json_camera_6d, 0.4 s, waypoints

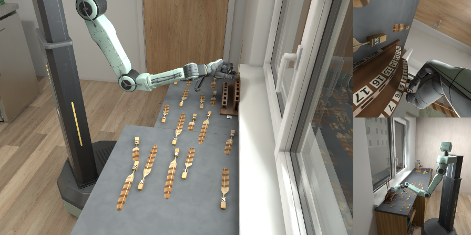R 310 -221 1627, 96 27 -2, 18 -59 79, 4, tips 18 39 148, 21 70 151, 8 54 75, -13 52 67. Base. Camera 1643, 1 -82 -57
{"arm": {"position": [0.310, -0.221, 1.627], "rotation": [-0.203, 0.759, 0.618, 0.184, -0.591, 0.786], "gripper": 0.004, "thumb": [0.018, 0.039, 0.148], "index": [0.021, 0.070, 0.151], "middle": [0.008, 0.054, 0.075], "ring": [-0.013, 0.052, 0.067]}, "base": [0.000, 0.000, 0.000]}

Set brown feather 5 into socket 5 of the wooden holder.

{"arm": {"position": [0.285, -0.217, 1.617], "rotation": [-0.210, 0.755, 0.621, 0.189, -0.592, 0.783], "gripper": 0.008, "thumb": [0.018, 0.035, 0.148], "index": [0.021, 0.073, 0.150], "middle": [0.008, 0.054, 0.075], "ring": [-0.013, 0.052, 0.067]}, "base": [0.000, 0.000, 0.000]}
